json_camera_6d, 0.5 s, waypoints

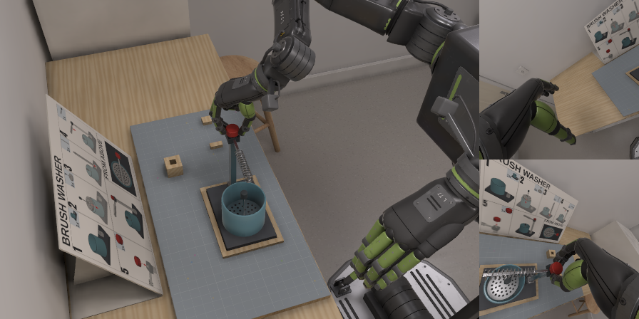R -15 -66 1070, -4 66 75, -97 -21 14, 22, tips 15 27 124, 24 64 126, 7 63 125, -10 40 61, -21 39 56. L 218 128 704, 0 67 75, 93 -28 25, 96, tips 15 12 123, 21 -106 124, 4 -106 125, -13 -107 122, -28 -104 102. Camera 1010, 0 -67 -75
{"right": {"position": [-0.015, -0.066, 1.070], "rotation": [-0.248, 0.721, -0.647, -0.968, -0.211, 0.137], "gripper": 0.022, "thumb": [0.015, 0.027, 0.124], "index": [0.024, 0.064, 0.126], "middle": [0.007, 0.063, 0.125], "ring": [-0.010, 0.040, 0.061], "little": [-0.021, 0.039, 0.056]}, "left": {"position": [0.218, 0.128, 0.704], "rotation": [-0.379, -0.691, 0.615, 0.925, -0.282, 0.253], "gripper": 0.096, "thumb": [0.015, 0.012, 0.123], "index": [0.021, -0.106, 0.124], "middle": [0.004, -0.106, 0.125], "ring": [-0.013, -0.107, 0.122], "little": [-0.028, -0.104, 0.102]}}

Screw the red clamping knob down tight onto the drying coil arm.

{"right": {"position": [-0.015, -0.068, 1.071], "rotation": [-0.008, 0.746, -0.666, -0.999, -0.030, -0.022], "gripper": 0.007, "thumb": [0.015, 0.035, 0.123], "index": [0.023, 0.060, 0.125], "middle": [0.007, 0.060, 0.124], "ring": [-0.010, 0.041, 0.058], "little": [-0.021, 0.040, 0.053]}, "left": {"position": [0.218, 0.127, 0.705], "rotation": [-0.379, -0.691, 0.615, 0.925, -0.281, 0.254], "gripper": 0.096, "thumb": [0.015, 0.012, 0.123], "index": [0.021, -0.106, 0.124], "middle": [0.004, -0.106, 0.125], "ring": [-0.013, -0.107, 0.122], "little": [-0.028, -0.104, 0.102]}}
